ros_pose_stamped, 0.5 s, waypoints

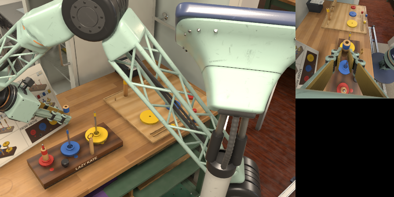R 640 256 211, 2 -70 -71, -100 -2 -1, 21. Base. Camera -236 603 1012, 59 -52 -62, -64 -77 4
pose: {position: {x: 0.6405, y: 0.2559, z: 0.2115}, orientation: {x: 0.658, y: -0.650, z: 0.276, w: 0.262}}
gripper: {position: 0.0205}
base: {forward: 0.0000, left: 0.0000, turn_left: 0.000}

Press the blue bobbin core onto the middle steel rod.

pose: {position: {x: 0.6337, y: 0.2614, z: 0.2139}, orientation: {x: 0.656, y: -0.650, z: 0.274, w: 0.270}}
gripper: {position: 0.0000}
base: {forward: 0.0000, left: -0.0001, turn_left: 0.000}
